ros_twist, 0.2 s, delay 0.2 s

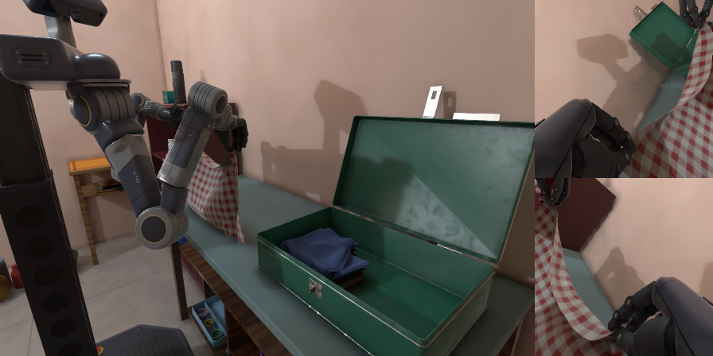R 388 -224 301, 28 28 -92, 64 66 40, 0, tips 16 47 121, 26 53 125, 4 54 125, -13 47 122, -28 50 109. L 386 151 300, 29 -28 -92, -65 64 -40, 0, tips 15 -51 120, 22 -55 125, 4 -52 124, -13 -49 121, -28 -51 109. Base. Camera 5 -975 450, 54 79 -28, 82 -57 -3

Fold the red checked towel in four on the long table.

right_twist: {linear: {x: 0.089, y: 0.003, z: -0.079}, angular: {x: -0.13, y: 0.12, z: 0.01}}
right_gripper: {position: 0.000}
right_thumb: {thumb_x: 0.000, thumb_y: 0.000, thumb_z: 0.000}
right_index: {index_x: 0.000, index_y: 0.000, index_z: 0.000}
right_middle: {middle_x: 0.000, middle_y: 0.000, middle_z: 0.000}
right_ring: {ring_x: 0.000, ring_y: 0.000, ring_z: 0.000}
right_little: {little_x: 0.000, little_y: 0.000, little_z: 0.000}
left_twist: {linear: {x: 0.089, y: 0.001, z: -0.079}, angular: {x: 0.13, y: 0.14, z: -0.01}}
left_gripper: {position: 0.000}
left_thumb: {thumb_x: 0.000, thumb_y: 0.000, thumb_z: 0.000}
left_index: {index_x: 0.000, index_y: 0.000, index_z: 0.000}
left_middle: {middle_x: 0.000, middle_y: 0.000, middle_z: 0.000}
left_ring: {ring_x: 0.000, ring_y: 0.000, ring_z: 0.000}
left_little: {little_x: 0.000, little_y: 0.000, little_z: 0.000}
cmd_vel: {linear: {x: 0.000, y: 0.000}, angular: {z: 0.00}}
